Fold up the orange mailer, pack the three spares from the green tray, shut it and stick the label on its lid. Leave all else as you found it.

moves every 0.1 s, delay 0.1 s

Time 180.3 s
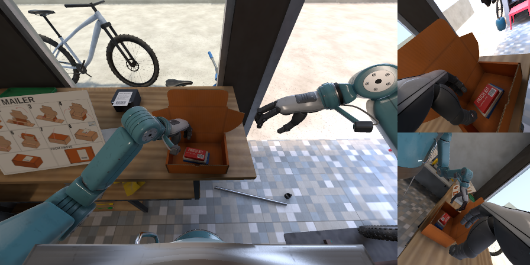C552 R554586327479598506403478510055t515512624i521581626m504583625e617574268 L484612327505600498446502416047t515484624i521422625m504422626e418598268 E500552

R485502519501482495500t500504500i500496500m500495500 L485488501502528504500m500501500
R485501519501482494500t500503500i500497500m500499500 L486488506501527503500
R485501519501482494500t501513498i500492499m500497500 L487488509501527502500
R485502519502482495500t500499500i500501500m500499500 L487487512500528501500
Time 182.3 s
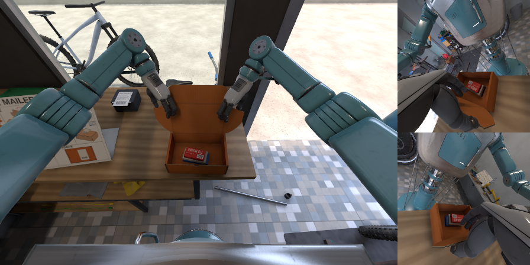C552 R530599350499600501422500438047t515515624i521578625m504577625e574557304 L467595351499600504422497562058t511496624i521422626m504423625e428555303 E500552

Rt501501500 Lt506481501
Lt507479500
Lt507477500
Lt508475499
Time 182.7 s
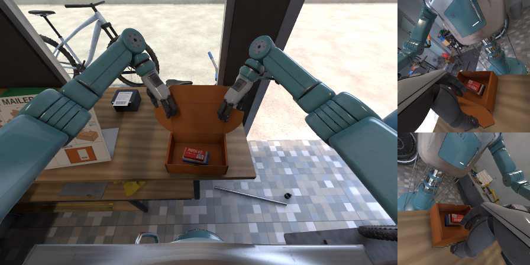C552 R530599350499600501422500438047t515515624i521578625m504577625e574557304 L467595351499600505422496562057t512494624i521422626m504423625e427555303 E500552

Lt508474499
Lt507473498
R500500501 Lt506473497
Lt504473497
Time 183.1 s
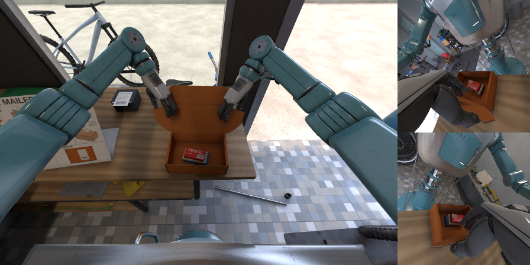C552 R530599350499600502422500438047t515516624i521578625m504577625e574557304 L467595351498600505422495562052t517489625i521422626m504423625e427555303 E500552

Lt503473496
Lt501474496
Lt499474496
hold
